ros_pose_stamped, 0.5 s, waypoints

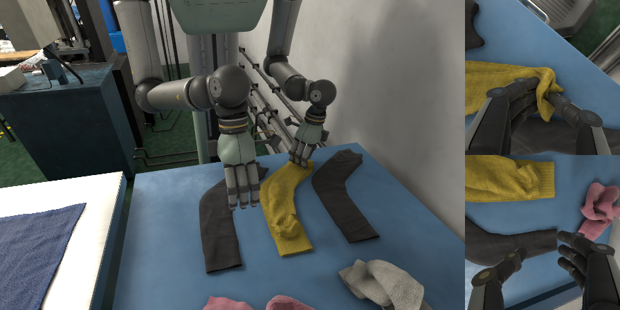R 546 -46 980, 32 0 -95, 95 -1 32, 46, tips 0 -32 145, 23 31 147, 0 31 147, -23 31 147. L 341 220 860, 7 -11 -99, -52 85 -13, 12, tips 0 16 144, 23 -13 147, 0 -13 147, -23 -13 146. Base. Camera 898 -130 1378, -77 15 -62, 21 98 -2
right_pose: {position: {x: 0.5462, y: -0.0462, z: 0.9801}, orientation: {x: 0.703, y: 0.693, z: 0.117, w: 0.112}}
right_gripper: {position: 0.0458}
right_thumb: {thumb_x: 0.0000, thumb_y: -0.0320, thumb_z: 0.1453}
right_index: {index_x: 0.0230, index_y: 0.0308, index_z: 0.1468}
right_middle: {middle_x: 0.0000, middle_y: 0.0314, middle_z: 0.1466}
right_ring: {ring_x: -0.0230, ring_y: 0.0307, ring_z: 0.1466}
left_pose: {position: {x: 0.3408, y: 0.2202, z: 0.8595}, orientation: {x: -0.271, y: 0.960, z: -0.063, w: 0.017}}
left_gripper: {position: 0.0117}
left_thumb: {thumb_x: 0.0000, thumb_y: 0.0165, thumb_z: 0.1443}
left_index: {index_x: 0.0230, index_y: -0.0128, index_z: 0.1466}
left_middle: {middle_x: 0.0000, middle_y: -0.0129, middle_z: 0.1465}
left_ring: {ring_x: -0.0230, ring_y: -0.0130, ring_z: 0.1464}
base: {forward: 0.0000, left: 0.0000, turn_left: 0.000}

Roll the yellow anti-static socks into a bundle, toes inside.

right_pose: {position: {x: 0.5462, y: -0.0461, z: 0.9800}, orientation: {x: 0.703, y: 0.693, z: 0.116, w: 0.113}}
right_gripper: {position: 0.0462}
right_thumb: {thumb_x: 0.0000, thumb_y: -0.0325, thumb_z: 0.1454}
right_index: {index_x: 0.0230, index_y: 0.0307, index_z: 0.1466}
right_middle: {middle_x: 0.0000, middle_y: 0.0318, middle_z: 0.1459}
right_ring: {ring_x: -0.0230, ring_y: 0.0308, ring_z: 0.1465}
left_pose: {position: {x: 0.3443, y: 0.2136, z: 0.8574}, orientation: {x: -0.271, y: 0.960, z: -0.066, w: 0.017}}
left_gripper: {position: 0.0000}
left_thumb: {thumb_x: 0.0000, thumb_y: -0.0030, thumb_z: 0.1364}
left_index: {index_x: 0.0230, index_y: -0.0014, index_z: 0.1429}
left_middle: {middle_x: 0.0000, middle_y: -0.0016, middle_z: 0.1429}
left_ring: {ring_x: -0.0230, ring_y: -0.0021, ring_z: 0.1427}
base: {forward: 0.0001, left: -0.0002, turn_left: 0.000}
